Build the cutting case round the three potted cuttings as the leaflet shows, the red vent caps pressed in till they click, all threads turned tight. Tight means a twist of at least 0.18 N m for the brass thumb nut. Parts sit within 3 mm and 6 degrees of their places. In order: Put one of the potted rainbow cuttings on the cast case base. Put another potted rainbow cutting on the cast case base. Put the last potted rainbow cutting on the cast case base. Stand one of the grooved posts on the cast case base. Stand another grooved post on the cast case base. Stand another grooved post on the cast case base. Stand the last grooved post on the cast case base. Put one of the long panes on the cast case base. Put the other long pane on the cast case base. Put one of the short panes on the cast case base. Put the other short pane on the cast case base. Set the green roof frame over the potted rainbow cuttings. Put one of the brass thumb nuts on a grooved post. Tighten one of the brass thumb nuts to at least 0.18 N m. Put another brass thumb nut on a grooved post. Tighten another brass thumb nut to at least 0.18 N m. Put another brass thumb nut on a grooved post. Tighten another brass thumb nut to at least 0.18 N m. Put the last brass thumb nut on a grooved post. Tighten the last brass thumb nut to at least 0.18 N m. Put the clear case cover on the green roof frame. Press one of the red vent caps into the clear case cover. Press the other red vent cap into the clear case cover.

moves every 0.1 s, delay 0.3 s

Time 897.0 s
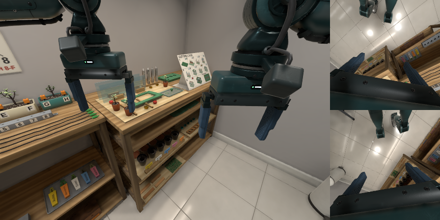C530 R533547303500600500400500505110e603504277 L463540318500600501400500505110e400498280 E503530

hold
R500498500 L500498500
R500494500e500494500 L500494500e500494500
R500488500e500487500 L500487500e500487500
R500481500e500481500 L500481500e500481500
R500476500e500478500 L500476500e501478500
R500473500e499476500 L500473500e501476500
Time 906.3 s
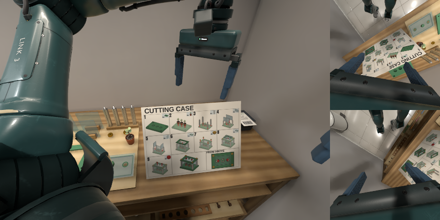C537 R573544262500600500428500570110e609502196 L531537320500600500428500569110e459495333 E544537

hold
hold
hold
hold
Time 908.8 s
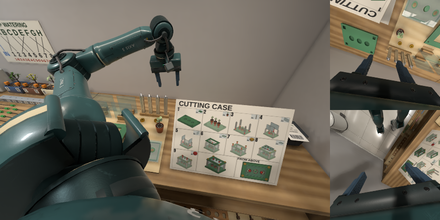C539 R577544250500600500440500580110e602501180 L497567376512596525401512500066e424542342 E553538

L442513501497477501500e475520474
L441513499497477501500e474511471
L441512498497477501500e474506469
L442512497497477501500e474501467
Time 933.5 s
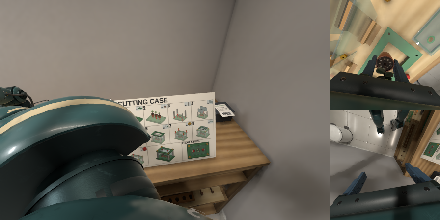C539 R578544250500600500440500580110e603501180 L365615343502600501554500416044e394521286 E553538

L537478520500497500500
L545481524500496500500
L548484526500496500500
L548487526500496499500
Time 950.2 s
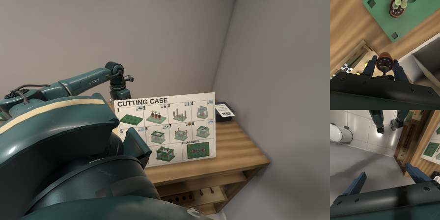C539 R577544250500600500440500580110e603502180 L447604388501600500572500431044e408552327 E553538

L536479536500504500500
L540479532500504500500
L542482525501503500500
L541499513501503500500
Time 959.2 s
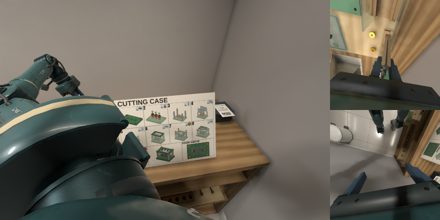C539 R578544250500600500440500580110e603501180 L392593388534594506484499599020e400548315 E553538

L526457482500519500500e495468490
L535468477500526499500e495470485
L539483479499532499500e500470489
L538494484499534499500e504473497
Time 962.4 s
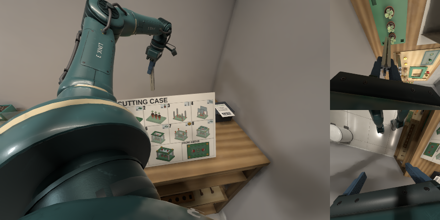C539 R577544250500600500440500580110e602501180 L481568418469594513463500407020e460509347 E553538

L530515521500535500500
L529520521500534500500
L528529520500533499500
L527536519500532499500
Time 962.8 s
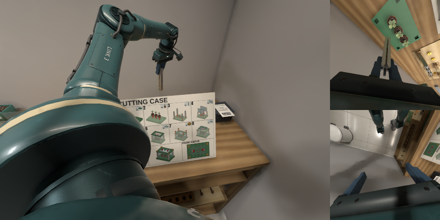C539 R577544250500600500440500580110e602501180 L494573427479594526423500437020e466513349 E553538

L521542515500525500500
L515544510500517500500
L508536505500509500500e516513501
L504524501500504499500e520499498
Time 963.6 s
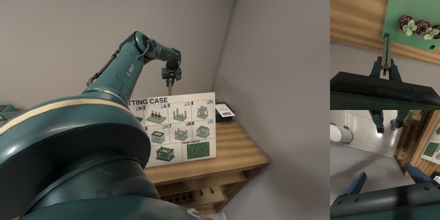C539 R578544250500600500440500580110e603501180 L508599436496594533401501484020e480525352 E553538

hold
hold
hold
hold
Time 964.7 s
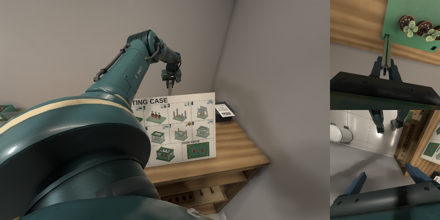C539 R577544250500600500440500580110e603501180 L507600436495594534401501483020e483524351 E553538

L487500501500498500500 B500500492
L482499501500498500500 B500500488
L477499500500497500500 B500500485
L472500500500496500500 B500500482
L469499500500496500500 B500500480
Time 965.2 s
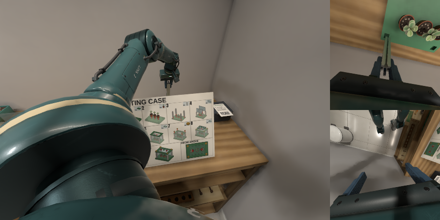C539 R578544250500600500440500580110e603501180 L503600436495594534402501481020e481523352 E553538

L467499500500496500500 B500500478
L467500499500495500500 B500500478
L467500499500495501500 B500500478
L469500498500496501500e486494498 B500500479
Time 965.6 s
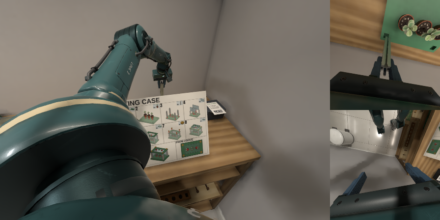C539 R577544250500600500440500580110e603501180 L490600436493594533403501476020e473520352 E553538

L472499498500496500500e487495498 B500500480
L475499498500496500500e488496498 B500500483
L479500498499497500500e490498499 B500500486
L484500498 B500500490
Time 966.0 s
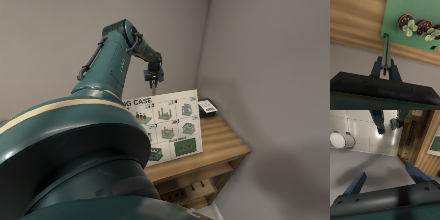C539 R578544250500600500440500580110e602501180 L477600436490594533405501470020e467518351 E553538

L491500499500499500500 B500500493
L496499500
hold
hold
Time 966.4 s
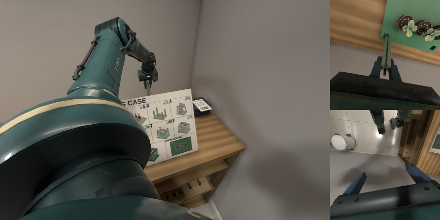C539 R577544250500600500440500580110e603501180 L471600435490594532406501467020e463517351 E553538

hold
hold
L504501499
L507502498500501500500
L507504499
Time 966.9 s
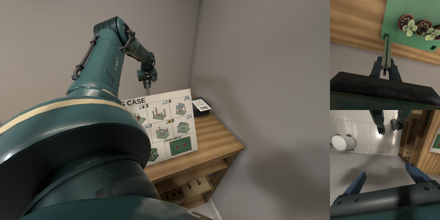C539 R578544250500600500440500580110e602501180 L470600435489594532406501467020e463517351 E553538

L503505499
L501505500
L500505500
L500505500
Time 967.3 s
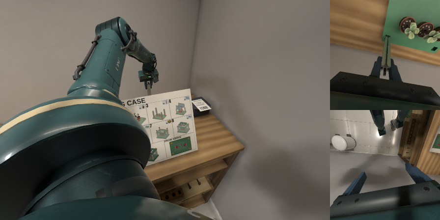C539 R577544250500600500440500580110e602501180 L472601435490594532405501468020e464517351 E553538

L500505500
L500505500
L500504500
L500503500
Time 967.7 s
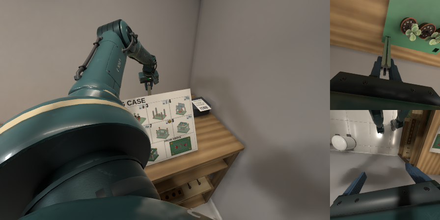C539 R577544250500600500440500580110e602501180 L473604435490594532405501467020e465519351 E553538

hold
hold
hold
L500502500
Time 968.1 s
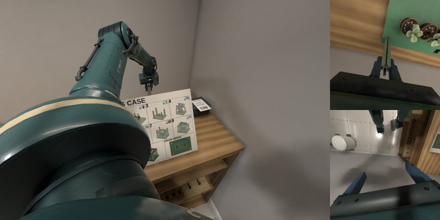C539 R577544250500600500440500580110e602501180 L473605435490594532405501467020e465520352 E553538

L500505500
L500507499
L500506500
hold
hold
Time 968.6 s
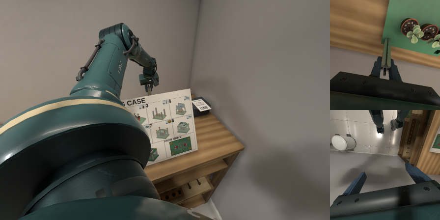C539 R577544250500600500440500580110e602501180 L473607435490594532405501467020e465521352 E553538

hold
L500501500500500500516
hold
hold
hold
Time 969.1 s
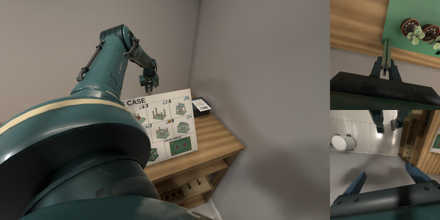C539 R577544250500600500440500580110e602501180 L473607435490594532405501467020e465521352 E553538

hold
hold
hold
hold
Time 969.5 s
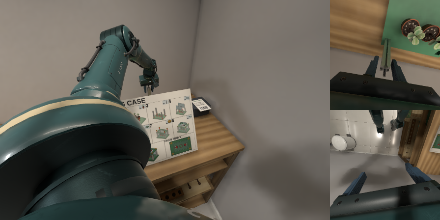C539 R577544250500600500440500580110e602501180 L473608435490594532405501467036e465521352 E553538

hold
L500489499
L500478499
L500464499
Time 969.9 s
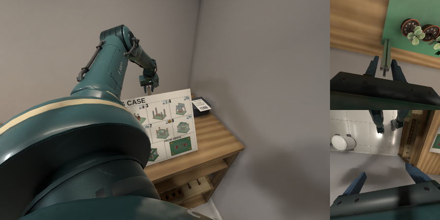C539 R577544250500600500440500580110e602501180 L473608435490594532405501467036e465521352 E553538

L500456498500498500500
L498449494500494500500
L496448487500489500500e502465483
L494450477500482500500e502462479
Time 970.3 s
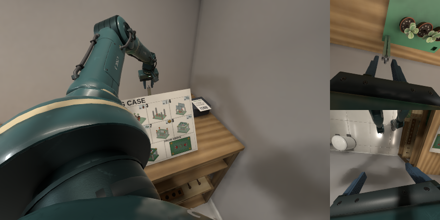C539 R578544250500600500440500580110e602501180 L472594434490594533406501467036e463514349 E553538

L492455468499475501503e496464477
L490465461499469500500e489469478
L489475457499466500500e486475479
L489484456499465500500e484481481
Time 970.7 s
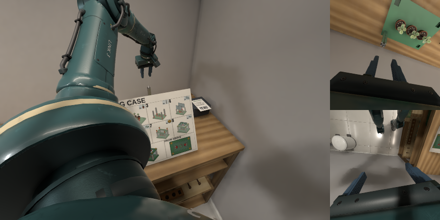C539 R577544250500600500440500580110e602501180 L470574426482594529416501445039e462499341 E553538

L489488455499464501500e482486484
L490493455500464501500e480490486
L491496455500465500500e476495487
L491499455499465500500e473499489
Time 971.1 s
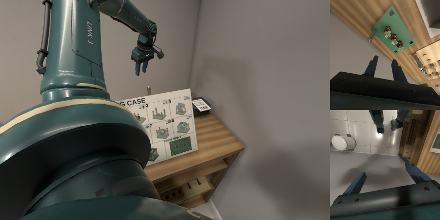C539 R577544250500600500440500580110e602501180 L465566408471594517452501412039e455490333 E553538

L490501456499464500500e471503491
L490502457499464500500e468506492
L489502459499465500500e468509492
L488502463499465500500e470509491
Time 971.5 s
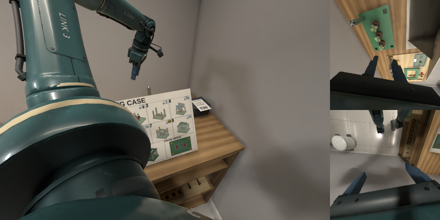C539 R577544250500600500440500580110e602501180 L461564390467594501500501400039e444488328 E553538

L487503466499465500500e475507489
L485502469499465500500e480501486
L484501471500465501500e478503485
L482501474500465501500e480502483
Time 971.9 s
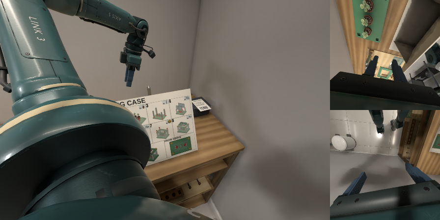C539 R578544250500600500440500580110e603501180 L456565374471594484548500412039e432491323 E553538

L481502477500465500500e480504482
L478501481499465500500e480504482
L477500484499466500500e482502482
L475500488500466500500e481505482
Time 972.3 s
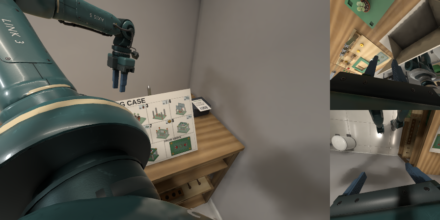C539 R578544250500600500440500580110e602501180 L448566363482594472584500446039e424492316 E553538

L474501491500466501500e484505481
L472501494500465501500
L471501496500465501500
L469500500500466500500
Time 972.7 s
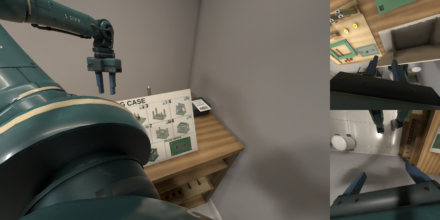C539 R578544250500600500440500580110e603501180 L438566358498594466600499493039e416494308 E553538

L467501503500466500500
L464501506500466500500
L463501508500466501500
L462501511500466501500
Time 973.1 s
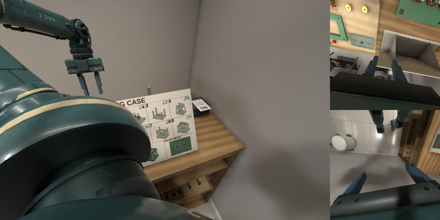C539 R577544250500600500440500580110e602501180 L425566357515594469591499542039e413493303 E553538

L461503512500466500500
L460505513500466500500
L460507513500466501500
L460509513500466501500
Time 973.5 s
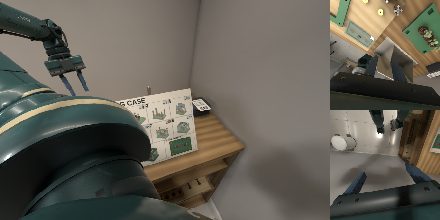C539 R577544250500600500440500580110e602501180 L410567361528594480559500580039e411496303 E553538

L460513513501466500500
L460519514501466500500
L460526514501467501500
L465536512500471501500
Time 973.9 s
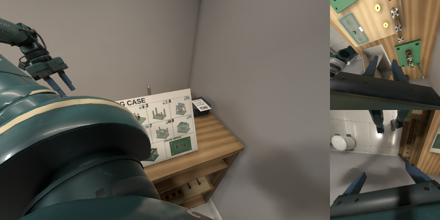C539 R577544250500600500440500580110e602501180 L393571367535593495514500599039e408502306 E553538

L473542509500477500500
L485539505500486500500
L493529502
L498515501501499501500
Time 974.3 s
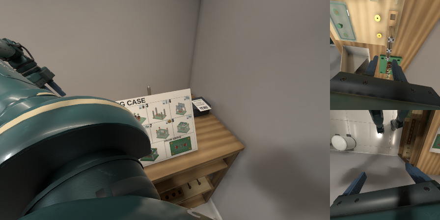C539 R578544250500600500440500580110e603501180 L378587372535593511469500595039e404512310 E553538

L500505500
L500501499500500501500
hold
L500502501
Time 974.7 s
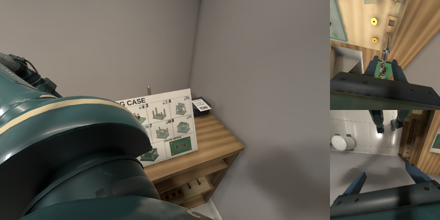C539 R577544250500600500440500580110e602501180 L377593373534593512467499594039e403516311 E553538

L500509501
L499519501499500501500
L499527501
L499529501
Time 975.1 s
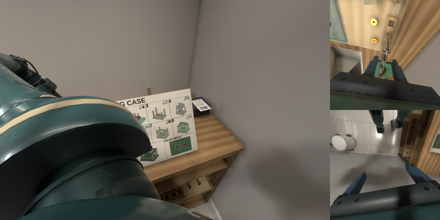C539 R577544250500600500440500580110e602501180 L377594373533594512467500594039e403517311 E553538

L500524500
L500517500
L500509500
hold
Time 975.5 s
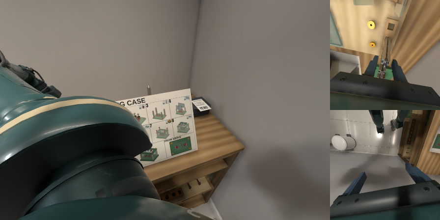C539 R577544250500600500440500580110e603501180 L377605373533594511467500594039e402523314 E553538

L500500500
L500500500500500500461
hold
L500500500
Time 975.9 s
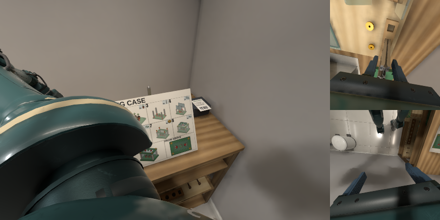C539 R577544250500600500440500580110e602501180 L377607373533594511467500594039e402524314 E553538

hold
hold
hold
hold
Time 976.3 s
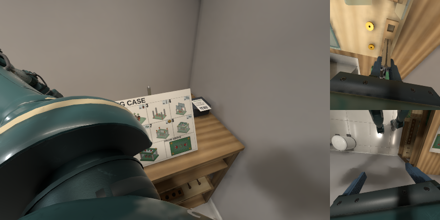C539 R577544250500600500440500580110e602501180 L377607373533594511467500594020e402524314 E553538

hold
L500492500
L500483500
L500475502
L500473508
L500478524
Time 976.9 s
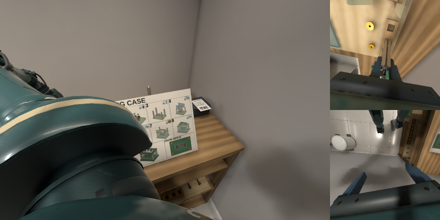C539 R577544250500600500440500580110e603501180 L377603373532594511467500594020e402522314 E553538

L504486540
L518493546
L531497542
L540497535
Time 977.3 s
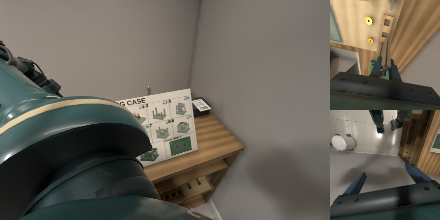C539 R577544250500600500440500580110e602501180 L377595382533594511467500594020e405524320 E553538

L541497530
L527499518
L511500507
hold
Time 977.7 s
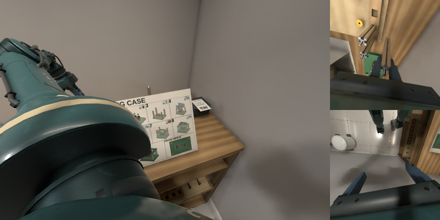C539 R577544250500600500440500580110e602501180 L392593397532594511467500594020e412526329 E553538

hold
hold
hold
hold
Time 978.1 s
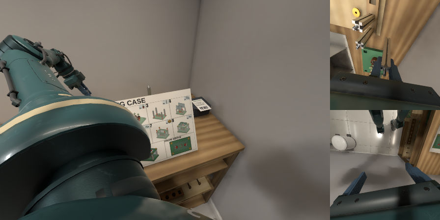C539 R577544250500600500440500580110e602501180 L395593399533594511467500594020e412525329 E553538

Le495504495
Le492508494
Le492509494
Le493509494
Le493510495
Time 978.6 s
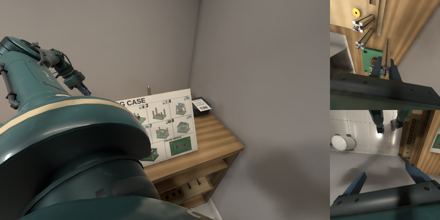C539 R577544250500600500440500580110e602501180 L395594399533594511467500594020e411527328 E553538

Le494510496
Le495510497
Le495511497
hold
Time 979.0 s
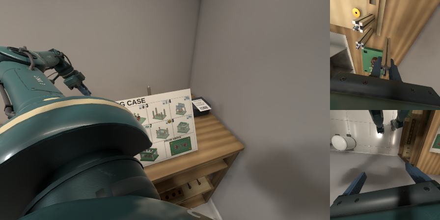C539 R578544250500600500440500580110e603501180 L394594399533594511467500594020e408531326 E553538

L500499501
hold
hold
hold
